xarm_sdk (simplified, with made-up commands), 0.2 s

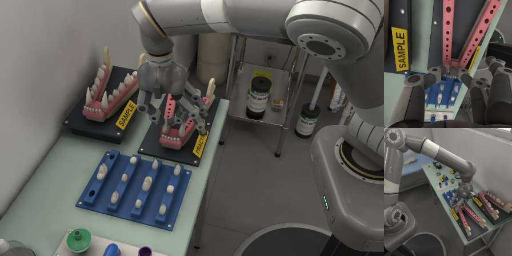R 509 -152 91, -7 -1 -100, -99 10 7, 5, tips 0 -16 176, 30 94 176, 0 13 178, -30 94 176. Base. Camera 480 554 746, -4 -72 -70, -100 1 5
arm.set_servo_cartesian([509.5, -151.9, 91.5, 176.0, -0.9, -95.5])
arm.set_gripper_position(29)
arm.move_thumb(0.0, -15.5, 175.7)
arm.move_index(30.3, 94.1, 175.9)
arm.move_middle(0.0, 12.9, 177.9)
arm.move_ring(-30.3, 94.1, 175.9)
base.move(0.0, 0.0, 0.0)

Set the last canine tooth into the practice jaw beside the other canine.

arm.set_servo_cartesian([509.5, -151.9, 92.5, 176.0, -0.9, -95.5])
arm.set_gripper_position(51)
arm.move_thumb(0.0, -18.0, 175.7)
arm.move_middle(0.0, 15.5, 177.8)
arm.move_ring(-30.3, 94.2, 175.9)
base.move(0.2, 0.0, 0.0)
